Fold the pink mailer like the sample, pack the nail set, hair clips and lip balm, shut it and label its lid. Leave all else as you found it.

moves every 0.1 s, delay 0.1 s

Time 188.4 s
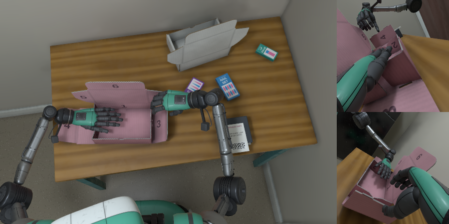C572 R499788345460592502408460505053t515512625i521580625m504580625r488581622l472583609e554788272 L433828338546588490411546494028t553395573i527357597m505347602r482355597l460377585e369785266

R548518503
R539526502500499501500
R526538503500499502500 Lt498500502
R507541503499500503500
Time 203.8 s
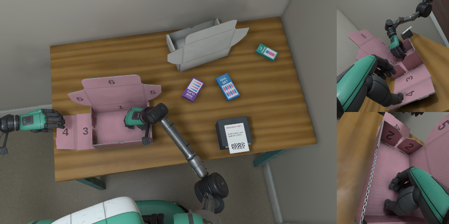C572 R469823340507600499403507525027t515526624i521567625m504568625r487569622l472571609e538794274 L392806333547588508413547484046t515486624i521426625m504424625r487425621l472424609e346772247

L498503505t500499500i500501500m500502500
Lt500498500i500502500m500501500
L499502504t501484497i500507498m500504499
Ri501526501 Lt500498500i500499500m500499500
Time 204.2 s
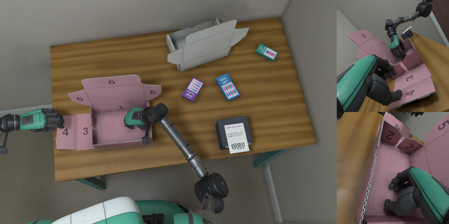C572 R469823340507600499403507525027t515526624i521567625m504568625r487569622l472571609e538794274 L392806334547588508413547484037t515481624i521429625m504428625r487427621l472425609e347772248

Lm500499500
L494512502m500498501
Ri501526502m499510504 L486528502
L486534502
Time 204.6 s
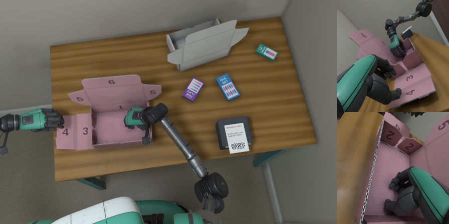C572 R469823340507600499403507525027t515526624i521567625m504569625r487569622l472571609e538794274 L391808334547588508413547484035t515478624i521428625m504428625r487427621l472425609e347772248

L493529502
L499523503
L502521503
L506515504
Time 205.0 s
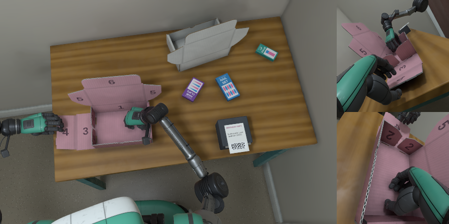C572 R469823340507600499403507525027t515526624i521567625m504569625r487569622l472571609e538794274 L388820334547588508413548484036t515479624i521428625m504428625r487427621l472425609e350777249

Rm499509504 L511508504
L515496504
Ri501527501 L517483504
L519475505e494491499
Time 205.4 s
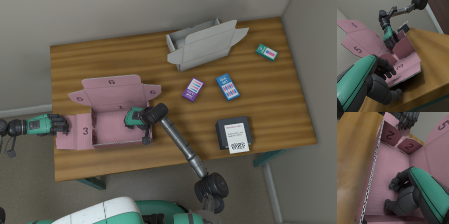C572 R469823340507600499403507525027t515526624i521567625m504569625r487569622l472571609e538794274 L393822334547588508413547484036t515479624i521428625m504428625r487427621l472425609e351778249

L520474505
L522474505
R501520500 L524473505
L529472506t500498500
